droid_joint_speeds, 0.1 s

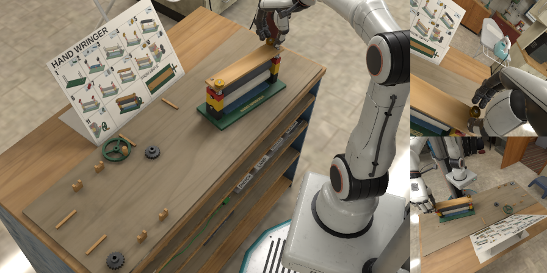R joints 60 0 108 11 46 -53, 398 -443 195, -2 0 -100, 83 -56 -1, 32, tips 22 40 177, 33 93 178, 9 93 178, -14 57 94, -30 55 85. Torso joints 410. Camera 212 754 1172, 20 -59 -78, -94 -33 1

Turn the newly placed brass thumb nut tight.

[0.23, 0.32, -0.36, 0.39, 0.85, -1.75, 0.76, 0.000, 0.000, 0.000, 0.000, 0.000, 0.000, 0.000, 0.000, 0.000, 0.000, 0.000, 0.000, 0.000, 0.000, 0.000, 0.000]
